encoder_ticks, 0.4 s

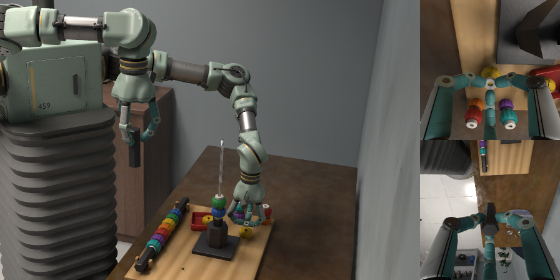R joints 122 3 -108 68 -90 108 -162, 524 23 465, 0 0 -100, 99 12 0, 21, tips 0 -19 146, 17 9 146, -16 9 147. L joints 74 65 -108 90 -117 68 -99, 435 454 59, 0 0 -100, -33 -94 0, 18, tips 0 18 132, 15 -8 132, -15 -8 132. Torso joints 431. Base. Camera 1537 -500 925, -75 54 -38, 57 82 5
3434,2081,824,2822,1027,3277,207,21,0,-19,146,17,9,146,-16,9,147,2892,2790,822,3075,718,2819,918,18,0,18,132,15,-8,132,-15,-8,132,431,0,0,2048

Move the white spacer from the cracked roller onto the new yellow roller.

3433,2081,824,2821,1027,3278,207,6,0,-9,141,7,3,141,-5,1,141,2867,2782,824,3056,722,2792,921,4,0,15,130,12,-6,131,-12,-7,130,431,0,0,2048
